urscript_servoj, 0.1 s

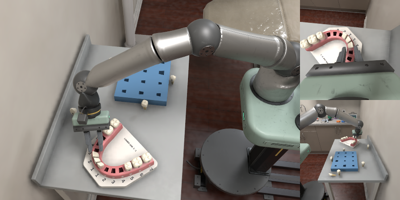R joints -22 58 -8 60 45 66 76, 655 337 82, -12 54 -83, 98 20 -1, 25. Torso joints 541. Base. Camera 428 694 904, 7 -57 -82, -99 -13 0
servoj([-0.3892, 1.0101, -0.1337, 1.0504, 0.7813, 1.1546, 1.3336])
rq_move(198)
set_torso([0.541])
set_base([0.000, 0.000, 0.0000])

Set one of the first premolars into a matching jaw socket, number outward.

servoj([-0.3550, 0.9056, -0.1341, 1.2156, 0.7984, 1.1088, 1.2911])
rq_move(163)
